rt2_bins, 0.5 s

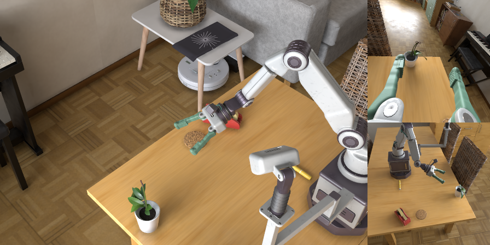R 422 328 270, 31 85 -43, 95 -32 4, 100. Camera -280 1034 1375, 49 -49 -72, -70 -72 1

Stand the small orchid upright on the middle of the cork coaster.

0 106 170 44 109 141 128 0
